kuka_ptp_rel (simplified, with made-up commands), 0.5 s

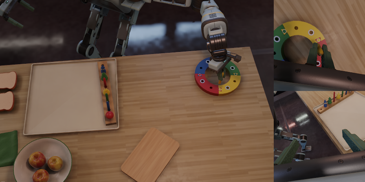R joints 86 48 -24 114 -62 89 -37, 440 -169 243, -11 82 -56, 99 15 2, 110. L joints 128 106 -86 81 -106 86 47, 296 800 121, 9 29 -95, 96 -29 0, 11. Torso joints 306. Base. Camera 1291 867 1464, -48 -25 -84, -43 90 -2

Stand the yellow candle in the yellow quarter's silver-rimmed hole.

R: PTP_REL {A1 0.05, A2 0.03, A3 0.04, A4 0.02, A5 0.06, A6 0.02, A7 0.04}
L: PTP_REL {A1 1.26, A2 -1.41, A3 -6.01, A4 -9.46, A5 1.31, A6 -6.11, A7 -4.03}
L: GRIP(6.2)
